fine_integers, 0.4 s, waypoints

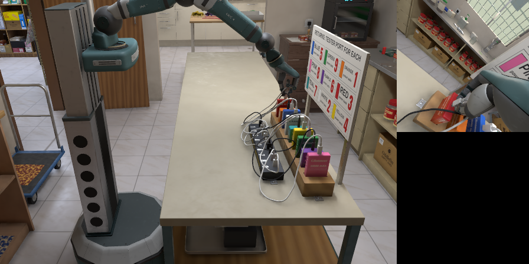R 789 -124 155, -3 -3 -100, 99 -14 -3, 1, tips 12 35 124, 18 55 126, 7 45 63. Base. Camera 371 -1413 639, 3 89 -45, 100 -4 -1
78911,-12427,15463,23651,20633,-724,52,1182,3454,12422,1815,5485,12597,677,4526,6335,0,0,0

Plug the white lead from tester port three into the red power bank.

78860,-12607,15152,23781,20529,-667,0,1722,5558,11678,1990,3313,11593,677,4535,6301,8,0,1
